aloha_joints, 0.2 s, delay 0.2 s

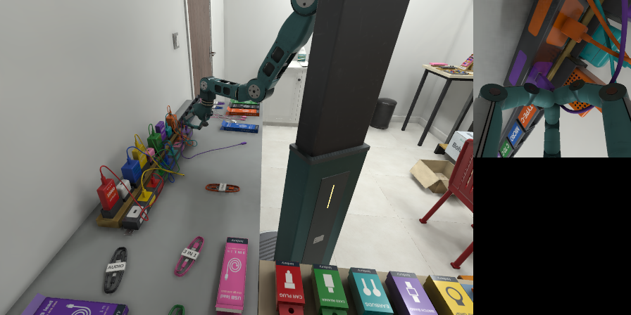R joints -32 21 71 4 -85 -27, 501 327 69, 39 63 -67, 35 57 74, 0, tips 0 -5 134, 9 5 137, -9 5 137. Torso joints 822. Base. Camera -633 549 580, 78 -34 -53, -39 -92 1
[-0.554, 0.374, 1.231, 0.064, -1.482, -0.465, 0.00, 0.000, -0.005, 0.134, 0.009, 0.005, 0.137, -0.009, 0.005, 0.137, 0.822, 0.000, 0.000, 0.000]

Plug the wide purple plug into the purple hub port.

[-0.555, 0.381, 1.198, 0.063, -1.459, -0.466, 0.00, 0.000, 0.003, 0.128, -0.006, -0.004, 0.123, 0.008, -0.004, 0.124, 0.821, 0.000, 0.000, 0.000]
